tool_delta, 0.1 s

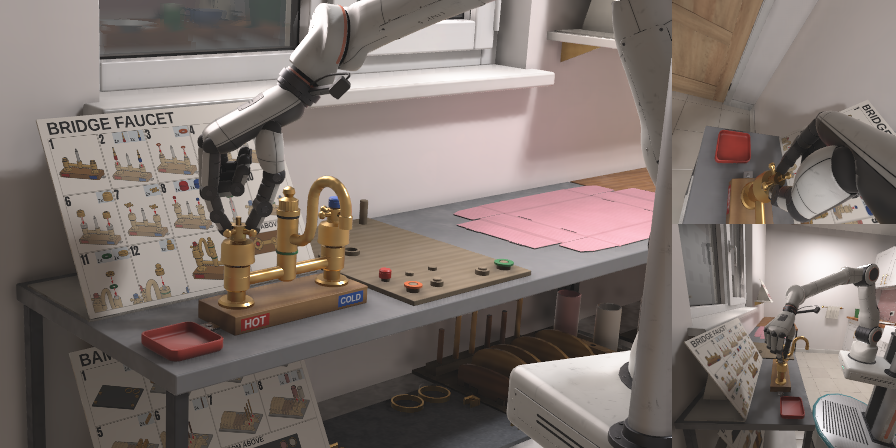R -118 409 1515, 0 100 -1, -99 0 -17, 5, tips 22 47 176, 24 85 178, 8 62 101, -14 57 90, -30 56 81. Base. Camera 559, 1 26 97, 100 -4 0

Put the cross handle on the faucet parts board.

R500500499500500500495t501509498i501492498m501500496r500500496l501501497 B500500500
